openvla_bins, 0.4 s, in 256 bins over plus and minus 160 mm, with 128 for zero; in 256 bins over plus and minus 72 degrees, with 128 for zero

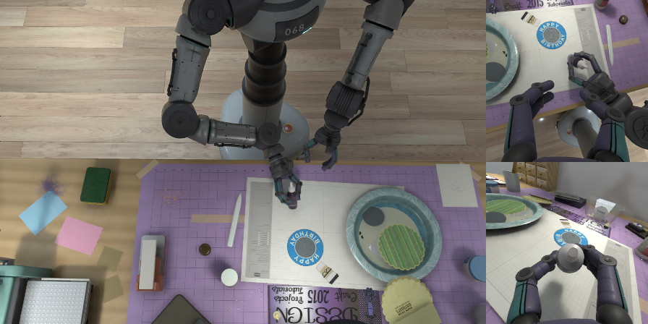R 127 92 941, 40 91 -6, -84 34 -42, 14, tips 0 -12 95, 8 11 96, -8 15 97. L 171 0 869, -21 74 64, -94 -32 7, 29, tips 0 20 96, 8 -20 97, -8 -20 97. Camera 979, 0 -34 -94

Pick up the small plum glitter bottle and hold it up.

119 142 130 154 126 135 0 128 128 128 128 128 128 128 128 127 130 125 126 128 128 128 88 128 128 128 128 128 128 128 128 128
